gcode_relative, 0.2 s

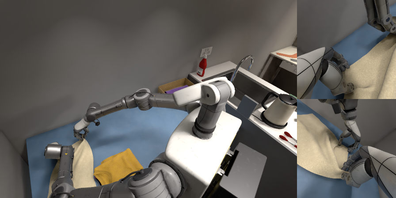R 750 96 69, 0 0 -100, 42 91 0, 1, tips 18 46 131, 26 63 135, 7 62 134, -11 59 131. L 787 264 20, 4 -1 -100, -97 23 -4, 43, tips 14 -21 134, 25 -81 136, 7 -81 135, -12 -81 132. Base. Camera -17 428 1081, 44 -61 -66, -78 -62 5

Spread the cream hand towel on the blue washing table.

T1 G91 G1 X0.0 Y0.0 Z0.0 A0.0 B0.0 C0.0 S0.0
T2 G91 G1 X-0.1 Y0.0 Z-1.4 A0.0 B0.0 C0.0 S43.7
